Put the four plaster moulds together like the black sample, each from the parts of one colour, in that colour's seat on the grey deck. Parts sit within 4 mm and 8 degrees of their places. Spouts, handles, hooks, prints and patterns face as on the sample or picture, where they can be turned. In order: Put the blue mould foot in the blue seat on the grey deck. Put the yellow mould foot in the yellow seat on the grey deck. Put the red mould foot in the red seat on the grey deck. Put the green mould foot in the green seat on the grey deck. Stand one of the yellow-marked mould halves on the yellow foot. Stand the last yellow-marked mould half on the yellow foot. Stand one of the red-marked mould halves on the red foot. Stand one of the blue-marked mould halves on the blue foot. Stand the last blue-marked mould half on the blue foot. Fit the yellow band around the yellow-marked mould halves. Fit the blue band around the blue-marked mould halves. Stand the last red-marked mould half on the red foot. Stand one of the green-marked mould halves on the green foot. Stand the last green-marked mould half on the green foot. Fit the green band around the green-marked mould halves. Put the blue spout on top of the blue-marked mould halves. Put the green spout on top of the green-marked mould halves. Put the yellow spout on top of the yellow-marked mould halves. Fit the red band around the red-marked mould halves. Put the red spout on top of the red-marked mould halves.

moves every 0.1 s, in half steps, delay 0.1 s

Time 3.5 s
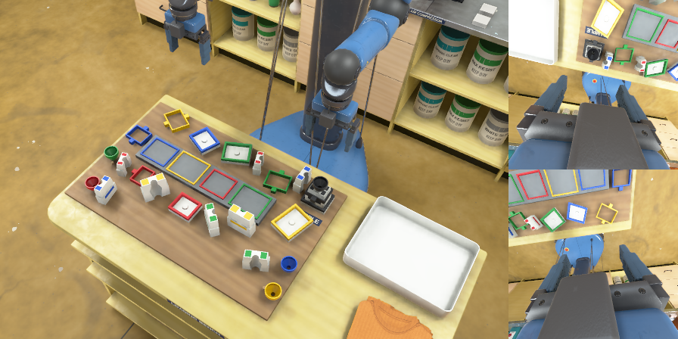C553 R456724519500600500414500551094e496691584 L546735453500600500414500551094e585690521

hold
L501498508500502500500
L503498521500504500500
L506496541500506500500
L510492566500510500500
L513490585500514500500
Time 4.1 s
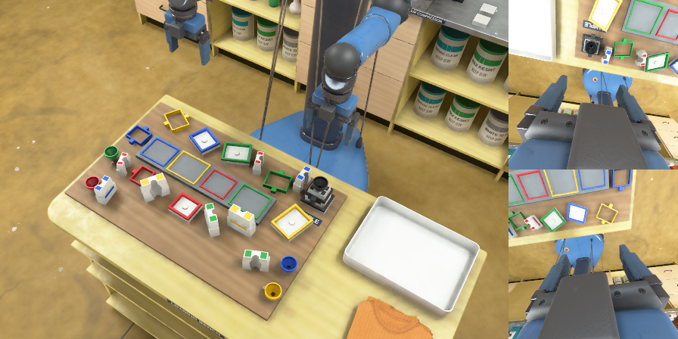C553 R456724519500600500414500551094e496691584 L547734459500600500416500554094e587690525

L514490595500516500500
L513492587500516500500
L511494573502514500500
L508496552502510500500
L505498531
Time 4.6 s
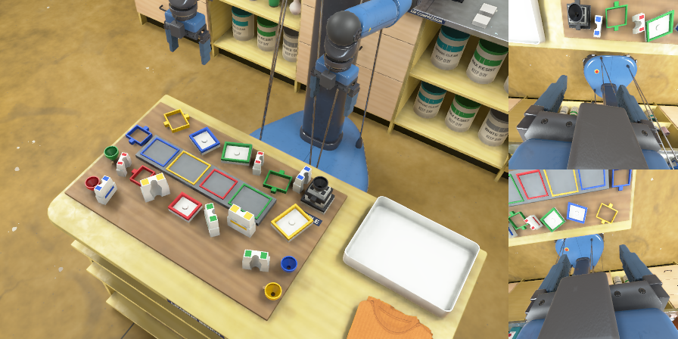C553 R456724519500600500414500551094e496691584 L550732482500600500424500566094e598690542

L502498516500502500500
hold
hold
hold
R500502500 L500502500
R500512500e500512500 L500512500e498514500
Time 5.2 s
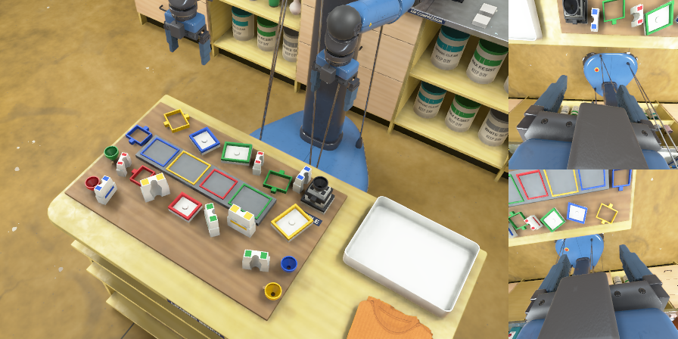C553 R456724519500600500414500551094e496691584 L550731485500600500425500567094e601690544

R500524500e500528500 L500526500e498528500
R500536500e500538500 L500536500e498538500
R500544500e502540502 L500544500e500540500
R500550500e501540504 L500550500e500540502
R500546500e502540502 L500546500e500540500
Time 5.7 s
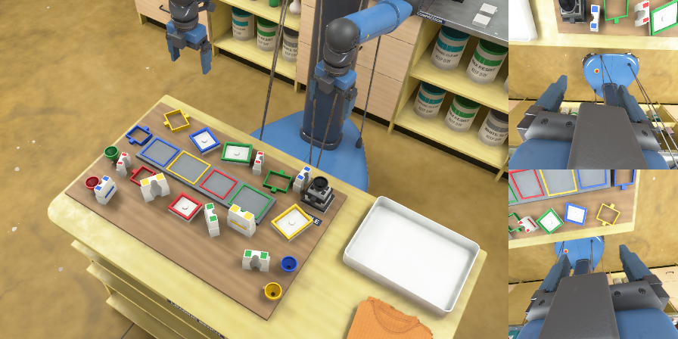C553 R456734519500600500414500551094e496698584 L550741485500600500425500567094e601697545

R500540500e500540500 L500540500e500540500
R500538500e500540500 L500538500e500540500
R500538500e500540500 L500538500e500540500
R500540500e500540500 L500540500e500540500
R500540500e500540500 L500540500e500540500
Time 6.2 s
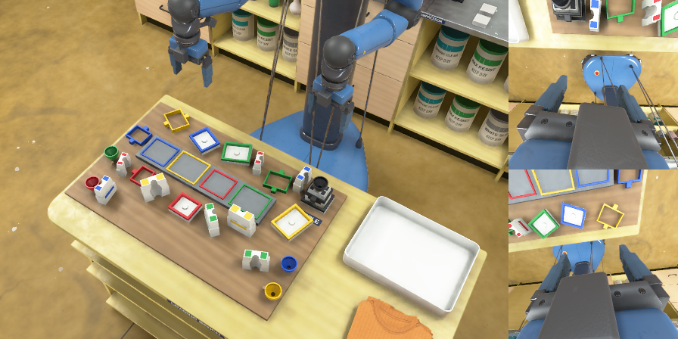C553 R456745519500600500414500551094e496709584 L550753485500600500425500567094e601708545

R500538500e500540500 L500538500e500540500
R500538500e500540500 L500538500e500540500
R500538500e500540500 L500538500e500540500
R500538500e500540500 L500538500e500540500
R500538500e500540500 L500538500e500540500
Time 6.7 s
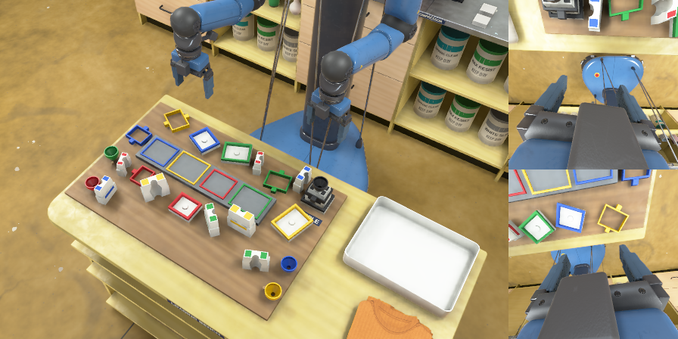C553 R456757519500600500414500551094e496721584 L550764485500600500425500567094e601719545

R500538500e500540500 L500538500e498540500
R500532500e498540498 L500532500e498540498
R500520500e498534498 L500520500e498534498
R500508500e498518498 L500508500e498518498
hold
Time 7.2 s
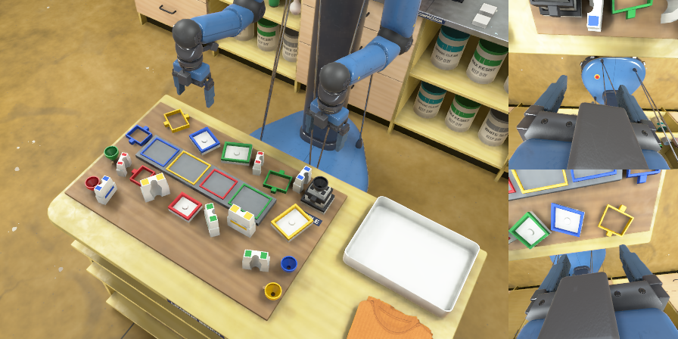C553 R456765519500600500414500551094e496731584 L550772485500600500425500567094e601730544

hold
R502502502
hold
hold
R501506492500504500500
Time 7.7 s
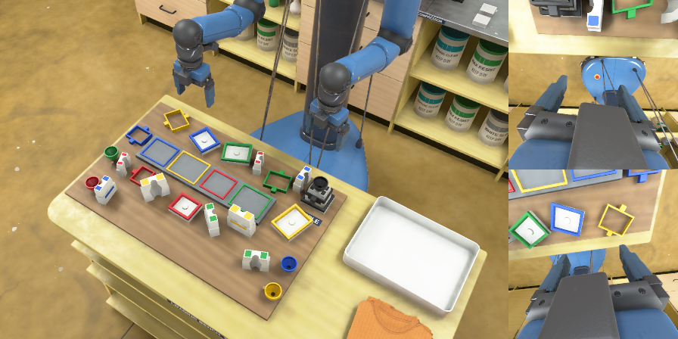C553 R456765519500600500414500551094e496732584 L550772485500600500425500567094e601731544

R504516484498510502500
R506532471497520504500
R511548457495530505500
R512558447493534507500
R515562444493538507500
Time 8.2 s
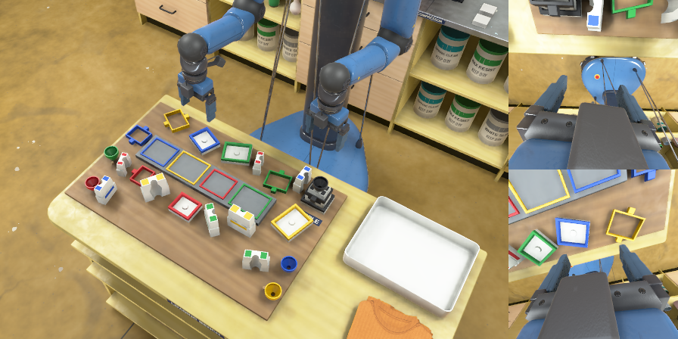C553 R458773511497600497425499566094e496732583 L550772485500600500425500567094e601731544

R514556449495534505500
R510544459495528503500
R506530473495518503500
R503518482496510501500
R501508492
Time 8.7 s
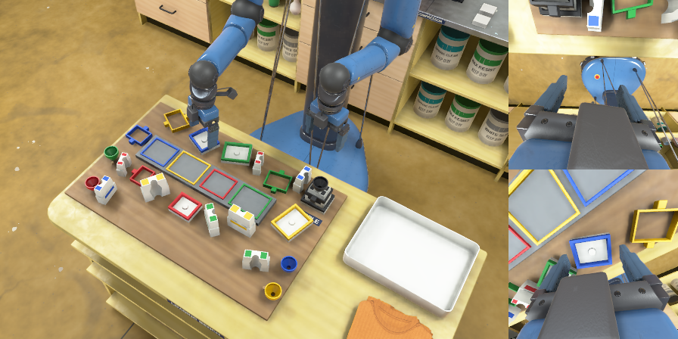C553 R461786500491600495444499583094e495731578 L550772485500600500425500567094e601731544

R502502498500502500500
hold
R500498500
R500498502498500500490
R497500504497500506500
